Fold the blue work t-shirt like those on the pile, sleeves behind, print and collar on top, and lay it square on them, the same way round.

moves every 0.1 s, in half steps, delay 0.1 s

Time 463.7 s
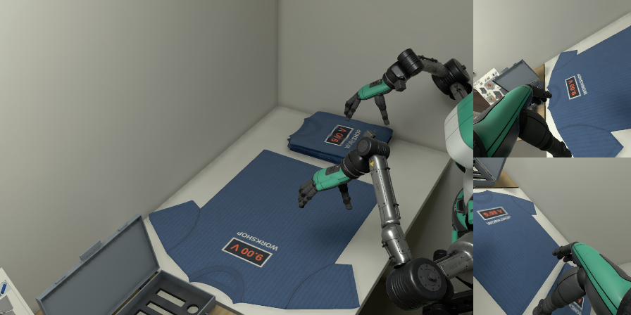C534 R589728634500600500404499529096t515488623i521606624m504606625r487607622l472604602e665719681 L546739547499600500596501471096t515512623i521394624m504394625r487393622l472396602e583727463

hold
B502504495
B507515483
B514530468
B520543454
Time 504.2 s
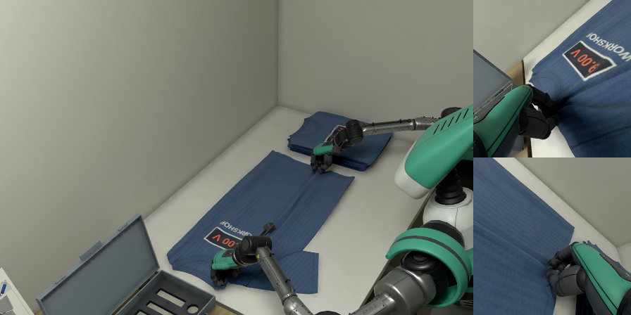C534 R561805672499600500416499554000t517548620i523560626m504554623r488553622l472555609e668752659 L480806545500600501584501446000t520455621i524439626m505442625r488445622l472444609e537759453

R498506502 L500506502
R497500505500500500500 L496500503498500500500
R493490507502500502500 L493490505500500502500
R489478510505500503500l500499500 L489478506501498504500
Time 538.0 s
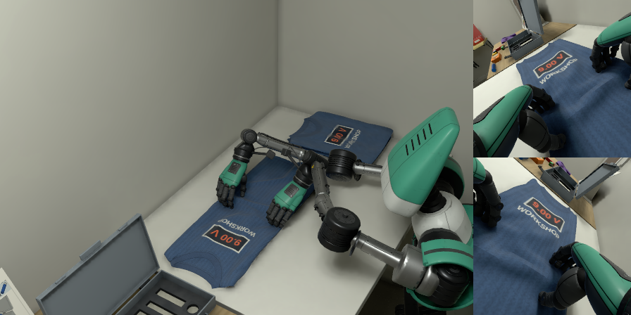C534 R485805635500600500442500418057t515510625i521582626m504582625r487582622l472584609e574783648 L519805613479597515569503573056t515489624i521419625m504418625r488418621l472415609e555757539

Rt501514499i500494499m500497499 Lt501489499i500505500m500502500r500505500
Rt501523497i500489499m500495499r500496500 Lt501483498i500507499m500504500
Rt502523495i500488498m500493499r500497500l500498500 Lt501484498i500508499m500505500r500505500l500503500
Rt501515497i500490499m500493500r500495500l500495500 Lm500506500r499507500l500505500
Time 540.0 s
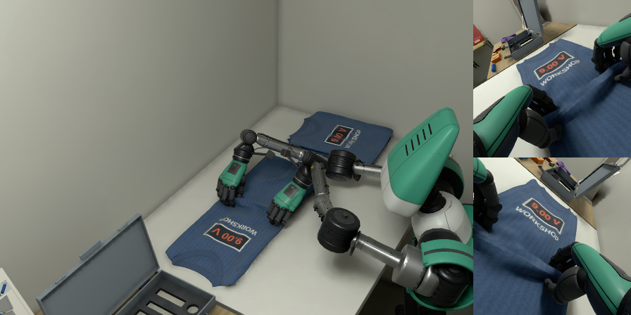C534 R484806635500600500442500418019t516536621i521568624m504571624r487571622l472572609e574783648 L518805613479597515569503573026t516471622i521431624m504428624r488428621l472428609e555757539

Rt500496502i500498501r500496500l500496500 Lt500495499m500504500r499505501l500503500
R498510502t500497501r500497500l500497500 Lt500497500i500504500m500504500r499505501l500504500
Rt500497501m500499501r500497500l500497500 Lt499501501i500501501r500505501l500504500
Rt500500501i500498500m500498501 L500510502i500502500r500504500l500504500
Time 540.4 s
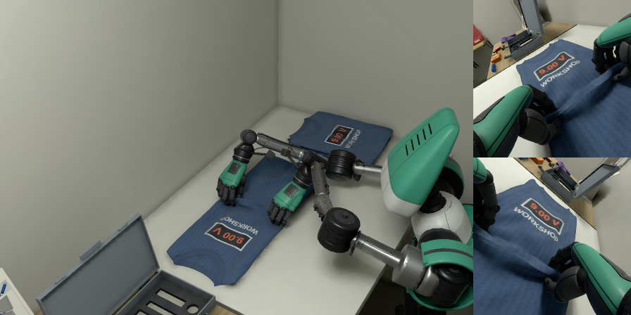C534 R484806635499600500442499418018t516535622i521566625m504569624r487566622l472567609e574783648 L518805613479597515569503573013t517463621i521437624m505433624r488434621l472432609e555757539

Rr500498500l500498500 Lt499501501i500501500r500504500l500503500
Rt500506499i500495499m500497500r500498500 Lt499500500i500502500m500501500r500501500l500503500
Rt500509497i500493498m500496499r500497500l500498500
Rt501513496i500491498m500495499l500498500 Lt500494498i500504499m500503500r500501500
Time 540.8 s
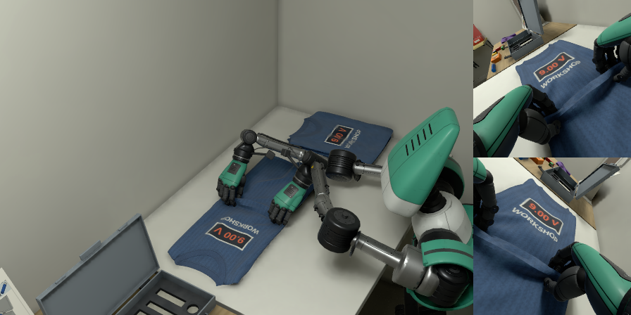C534 R484806635499600500442499418014t516536623i521564625m504566624r487563622l472565609e574783648 L518805613479597515569503573013t516465623i521438625m505435624r488437621l472437609e555757539

R501510504l500498500 L501508504t500491498i500505499m500503500
Rt502516493i499490497m500495499r500498500 Lt501483494i500509497m500505499l501501500
Rt502515494i499490497l500498500 Lt502483493i500510497m500506499r500502500
R498510502t503519491i499487496m500494499r500498500 L500508502t502480491i500513496m500507498l500502500
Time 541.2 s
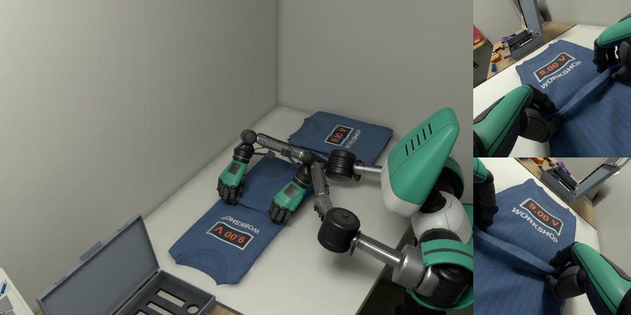C534 R485806635499600500442500418005t516542621i521561624m504562624r487561622l472562609e574783648 L518805613479597515569503573005t517459621i521441624m505438624r488438621l472438609e555757539

Rt503519491r500498500l500498500 Ll500502500
Rt504525487i499483494m501492498r500497500 Lt502476488i499516494m500507498r500502500l500502500
Rl500498500 L500510502m500507498l500502500
Rt504528485i500482493m500491497r500497499 Lt502473486i498518492m500508497r500503499l500502500
Ri500481493l501498500 Li498519493m500509497l500502500
Rt504529484m500491496 Lt503472485i499520492l500502500
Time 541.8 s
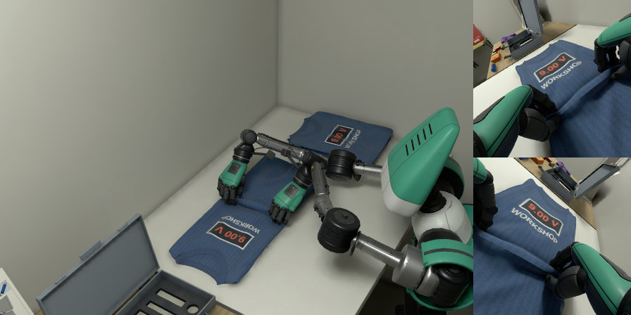C534 R485806635499600500442500418004t516542622i521560624m504560624r487558622l472559609e574783648 L518805613479597516569503573002t517457622i521441625m504441624r488440620l472442609e555757539

Ri499480492r500497500 Lm500509496
Rt504530484i499480492m501490496l500499500 Lt503471484i499521491m501510496r500501500l500502500
hold
Rl500499500 L500508502
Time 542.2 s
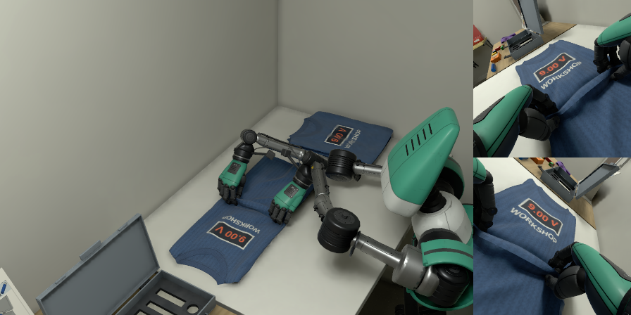C534 R484806635499600500442499418003t517542622i524559625m504560624r487557622l473558609e574783648 L518805613479597516569503573001t518457622i522441625m504442624r488441620l472444609e555757539

Rm500490496r501497499l500499500 Li498522491
Rt503531483i496480491l500499500
hold
Ri499479491l500499500 Lt501470483m500511496l500501500
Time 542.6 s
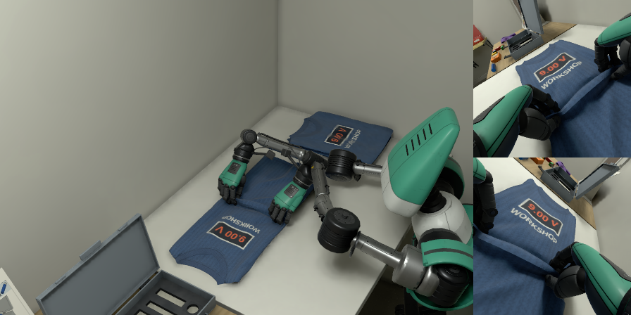C534 R485806635500600500442500418002t515542622i518560625m504559624r488556622l473556609e574783648 L519805613479597516569503573001t520458622i527442626m505442624r488441620l472445609e555757539

R498510502 Lt500469483
hold
Rm501490496 Lr500501500
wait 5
R498506502 L500504502
R498498502 L500498502
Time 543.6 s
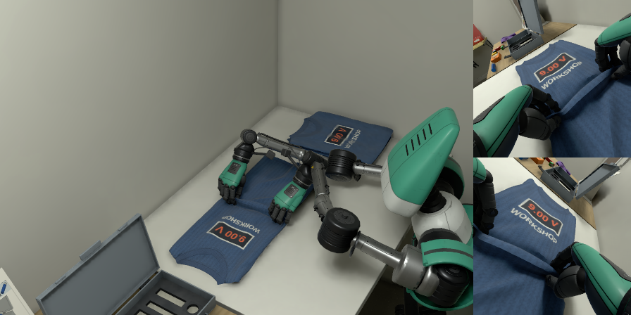C534 R485805635499600500442500418002t515542622i518560625m504559625r488556622l472556609e574783648 L519805613479597516569503573001t520458622i528442626m505442625r488441620l472446609e555757539

R500488502500500500500 L498488502500502500500r500501500
R500478500500500502500 L500476502500502502500i492521491r500501500l500501500
R502466500499502504500 L502464502m500512495r500501500
R502458500499502504500 L502458500499502504500t500468482r500501500
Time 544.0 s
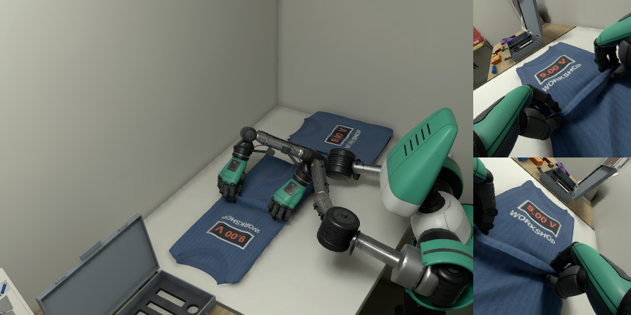C534 R484802635499600500442499418002t515542622i519560625m504559625r488556622l473556609e574782648 L518802613479596516569503572001t520458623i528443626m505442626r488442620l472446609e555756539

R502454500499502506500 L502458500499502504500r500501500
R502454500499502506500i501478491 L502456500499504506500t500467482m500512494r500501500l500501500
R502454500499502506500 L502454500499504506500r500501500
R502454500499502506500 L502454500499504506500i491521491r500501500e508474501
